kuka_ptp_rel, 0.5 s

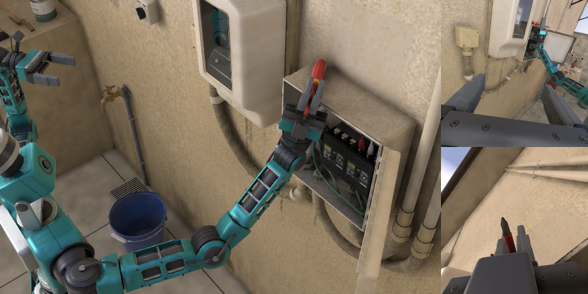R joints 86 22 -19 47 -145 -38 -148, 617 -373 1556, 21 -10 97, 56 -80 -21, 12. L joints 43 59 39 116 -62 89 4, 306 322 1366, 62 -79 -7, -78 -62 4, 94. Torso joints 215. Camera -58 -991 2277, 40 59 -70, 79 -61 -6

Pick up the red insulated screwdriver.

R: PTP_REL {A1 -1.10, A2 0.48, A3 1.22, A4 4.04, A5 1.79, A6 3.26, A7 0.67}
R: GRIP(0.3)
L: PTP_REL {A1 0.00, A2 0.00, A3 0.05, A4 0.01, A5 0.02, A6 0.02, A7 0.02}
